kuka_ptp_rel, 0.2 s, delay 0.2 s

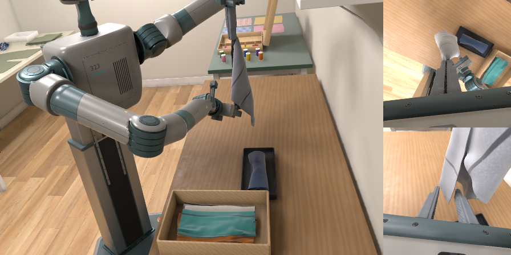R joints 76 -9 -105 99 56 -26 22, 351 390 178, -16 81 -56, 98 19 0, 38. L joints 139 73 -98 125 125 -113 127, 363 401 502, 0 0 -100, 93 -36 0, 2. Torso joints 785. Base. Camera 1208 -621 895, -65 58 -50, 71 69 -13

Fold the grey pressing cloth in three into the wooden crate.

R: GRIP(24.8)
L: GRIP(0.0)
